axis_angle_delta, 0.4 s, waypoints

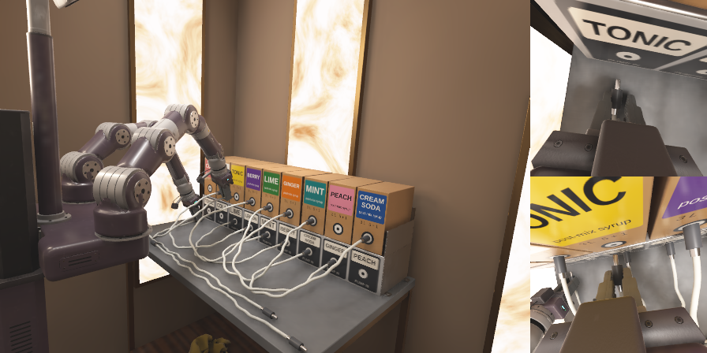R 597 108 175, 43 15 -89, -1 -98 -17, 16. L 586 320 23, 42 0 -91, 0 -100 0, 24. Base. Camera -201 -951 488, 69 71 -16, 72 -69 5

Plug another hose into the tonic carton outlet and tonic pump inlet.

right position: -0.1 0.0 0.1; rotation: 0.65 0.12 -0.75 0.1; gripper: 0.0
left position: 0.0 0.0 -0.7; rotation: -0.60 0.80 0.08 0.1
base: 0.0 0.0 0.0
